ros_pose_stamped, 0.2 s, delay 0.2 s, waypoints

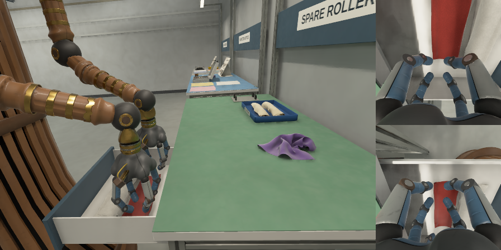R 444 -128 754, 0 -5 -100, -72 69 -4, 46, tips 0 -33 179, 33 0 179, 0 32 179, -33 0 179. L 440 108 752, 0 5 -100, -70 -72 -4, 46, tips 0 33 179, 33 0 179, 0 -33 179, -32 0 179. Base. Camera 660 -610 1186, -9 93 -34, 100 7 -7
right_pose: {position: {x: 0.4437, y: -0.1276, z: 0.7537}, orientation: {x: 0.391, y: -0.920, z: 0.024, w: 0.010}}
right_gripper: {position: 0.0456}
right_thumb: {thumb_x: 0.0000, thumb_y: -0.0329, thumb_z: 0.1790}
right_index: {index_x: 0.0331, index_y: -0.0002, index_z: 0.1787}
right_middle: {middle_x: -0.0004, middle_y: 0.0324, middle_z: 0.1790}
right_ring: {ring_x: -0.0328, ring_y: 0.0000, ring_z: 0.1787}
left_pose: {position: {x: 0.4398, y: 0.1075, z: 0.7519}, orientation: {x: -0.927, y: 0.375, z: 0.009, w: 0.024}}
left_gripper: {position: 0.0457}
left_thumb: {thumb_x: 0.0000, thumb_y: 0.0327, thumb_z: 0.1789}
left_index: {index_x: 0.0325, index_y: -0.0001, index_z: 0.1787}
left_middle: {middle_x: 0.0000, middle_y: -0.0326, middle_z: 0.1788}
left_ring: {ring_x: -0.0323, ring_y: 0.0000, ring_z: 0.1787}
base: {forward: 0.0000, left: 0.0000, turn_left: 0.000}

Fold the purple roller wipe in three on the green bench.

right_pose: {position: {x: 0.4413, y: -0.1281, z: 0.7856}, orientation: {x: 0.393, y: -0.919, z: 0.024, w: 0.012}}
right_gripper: {position: 0.0458}
right_thumb: {thumb_x: 0.0000, thumb_y: -0.0330, thumb_z: 0.1790}
right_index: {index_x: 0.0332, index_y: -0.0002, index_z: 0.1787}
right_middle: {middle_x: -0.0004, middle_y: 0.0334, middle_z: 0.1790}
right_ring: {ring_x: -0.0338, ring_y: 0.0000, ring_z: 0.1787}
left_pose: {position: {x: 0.4371, y: 0.1075, z: 0.7790}, orientation: {x: -0.927, y: 0.375, z: 0.011, w: 0.023}}
left_gripper: {position: 0.0470}
left_thumb: {thumb_x: 0.0000, thumb_y: 0.0328, thumb_z: 0.1789}
left_index: {index_x: 0.0335, index_y: -0.0001, index_z: 0.1787}
left_middle: {middle_x: 0.0000, middle_y: -0.0336, middle_z: 0.1788}
left_ring: {ring_x: -0.0333, ring_y: 0.0000, ring_z: 0.1787}
base: {forward: 0.0000, left: 0.0006, turn_left: 0.000}
